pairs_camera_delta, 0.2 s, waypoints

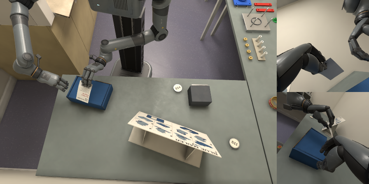R -447 -43 998, 20 41 89, 91 26 -32, 30, tips 17 24 123, 26 69 124, 6 70 125, -15 71 121. L -291 -48 934, -32 94 6, 17 -1 98, 0, tips 17 -41 123, 24 -55 124, 6 -55 125, -13 -53 120. Base. Camera 1020, -1 -41 -91

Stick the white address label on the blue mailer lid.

R: position x=+1 y=-1 z=+0 rotation rx=+0.0 ry=+0.0 rz=+0.0 grip=+1 thumb thumb_x=+0 thumb_y=+0 thumb_z=+0 index index_x=+0 index_y=+1 index_z=+0 ring ring_x=-1 ring_y=+0 ring_z=+0 | L: position x=-23 y=-46 z=+40 rotation rx=-6.5 ry=-4.7 rz=-5.4 grip=+1 thumb thumb_x=+1 thumb_y=-5 thumb_z=-2 index index_x=+0 index_y=+4 index_z=-1 middle middle_x=+0 middle_y=+1 middle_z=-1 ring ring_x=+0 ring_y=+0 ring_z=+1 | base forward=+0 left=+0 turn_left=+0.0
